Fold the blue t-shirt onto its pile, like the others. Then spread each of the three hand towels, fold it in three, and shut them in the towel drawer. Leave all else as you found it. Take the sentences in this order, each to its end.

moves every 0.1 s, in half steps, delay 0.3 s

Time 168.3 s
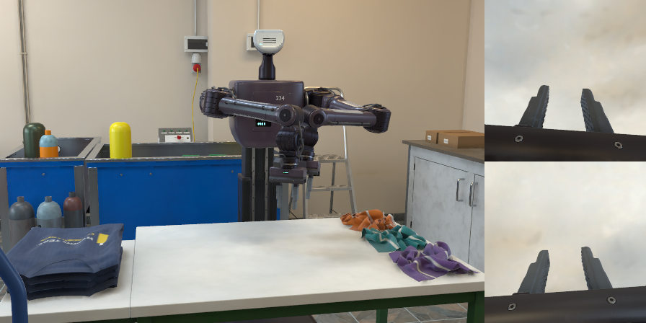C509 R538605647499600495406500534039e482524689 L552605683490595471594500466039e627539732

B524490573
B524490573
B523490571
B521491566
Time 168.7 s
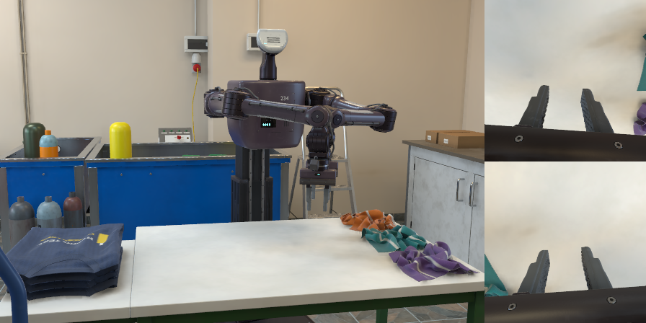C509 R566606643499600495401500515039e503524672 L572606681495595470599500486039e636539745

L498498504 B519492559
B516493549
B512494538
B508496524
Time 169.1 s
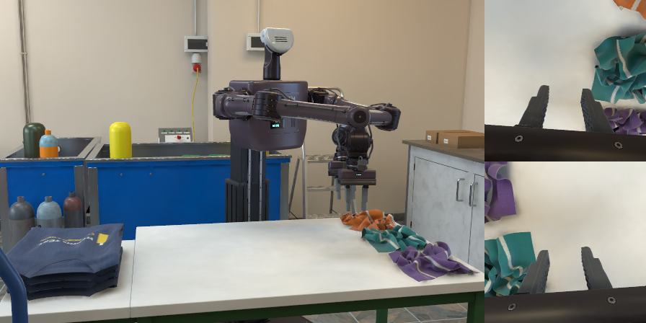C509 R595606645500600495400500494039e526524661 L593606683502595469600500507039e642539759

B503499510
hold
hold
hold
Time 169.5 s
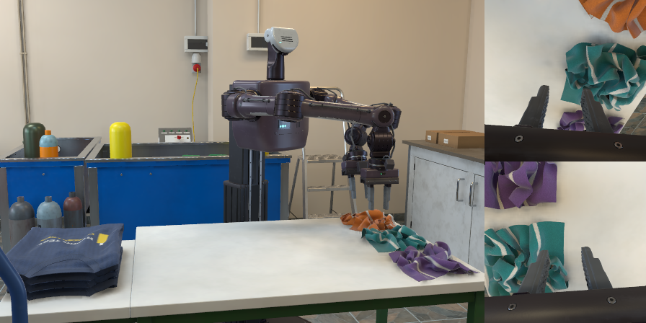C509 R609606648501600495401500484039e536524657 L603606686505595470599500517039e644539765

hold
hold
hold
hold
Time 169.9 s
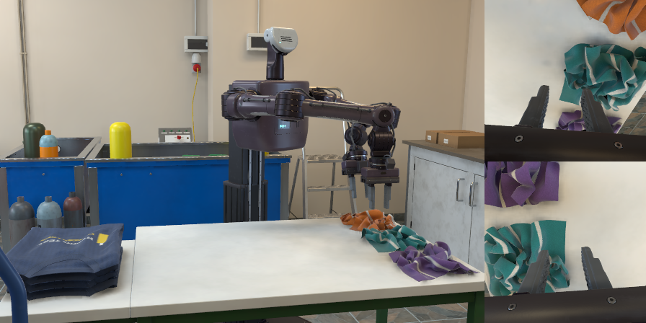C509 R608605648501600495401500484039e536524658 L603605687505595469599500517039e644539765

hold
hold
R499514502e507502505 L498514499e500494497
R502532501500500497500e508504506 L500532497500500497500e499486492
